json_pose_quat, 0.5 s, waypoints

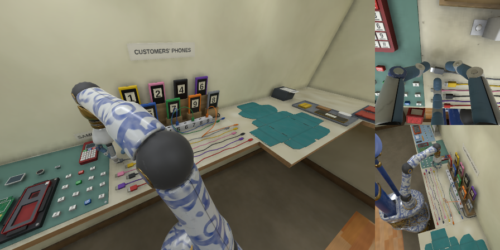R 454 217 29, -2 0 -100, -45 -89 1, 34, tips 0 -25 146, 22 13 147, -21 12 146. Base. Head -26 35. Camera 19 112 416, 74 -36 -57, -44 -90 0
{"arm": {"position": [0.454, 0.217, 0.029], "rotation": [0.003, 0.972, -0.233, -0.011], "gripper": 0.034, "thumb": [0.000, -0.025, 0.146], "index": [0.022, 0.013, 0.147], "middle": [-0.021, 0.012, 0.146]}, "base": [0.000, 0.000, 0.000], "head": [-0.456, 0.607]}

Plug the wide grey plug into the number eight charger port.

{"arm": {"position": [0.441, 0.204, 0.040], "rotation": [-0.015, 0.998, -0.057, 0.004], "gripper": 0.035, "middle": [-0.022, 0.013, 0.146]}, "base": [0.001, -0.001, 0.000]}
